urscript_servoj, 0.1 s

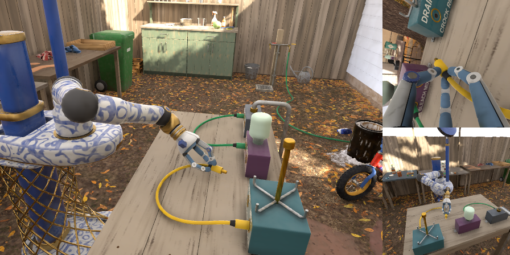R joints 57 78 71 125 -149 74 -74, 620 -69 60, 77 -28 -57, -54 19 -82, 15, tips 0 -20 147, 13 4 148, -12 4 147. Torso joints 506. Base. Camera 688 -895 607, -15 89 -44, 98 18 3
servoj([0.9909, 1.3594, 1.2429, 2.1777, -2.5987, 1.2940, -1.2861])
rq_move(228)
set_thumb([0.000, -0.020, 0.147])
set_index([0.013, 0.004, 0.148])
set_middle([-0.012, 0.004, 0.147])
set_torso([0.506])
set_base([0.000, 0.000, 0.0000])

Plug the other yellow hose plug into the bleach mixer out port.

servoj([0.9764, 1.3564, 1.2413, 2.1900, -2.6442, 1.1329, -1.3831])
rq_move(255)
set_thumb([0.000, -0.015, 0.145])
set_index([-0.004, 0.001, 0.140])
set_middle([0.005, -0.002, 0.138])
set_base([0.000, 0.000, 0.0003])
